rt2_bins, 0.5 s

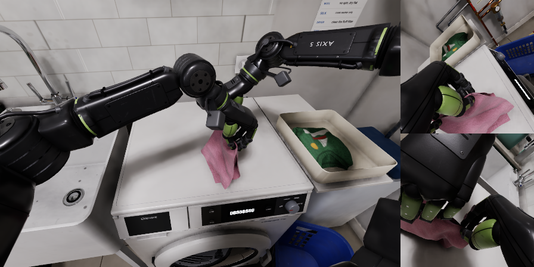R 478 -231 989, 0 0 -100, 15 99 0, 0, tips 16 43 122, 20 58 125, 4 58 125, -12 54 122, -28 56 109. L 374 -215 990, 4 -1 -100, 15 99 0, 0, tips 15 -41 123, 21 -55 125, 4 -56 124, -12 -52 122, -28 -53 109. Base. Head -18 42. Camera 102 -29 1318, 71 -23 -67, -31 -95 0

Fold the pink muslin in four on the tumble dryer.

0 124 101 106 128 128 128 255 128 128 128 128 128 128 128 128 128 128 128 128 128 128 128 124 101 105 128 126 128 255 128 128 128 128 128 128 128 128 128 128 128 128 128 128 128 128 128 128 128 128
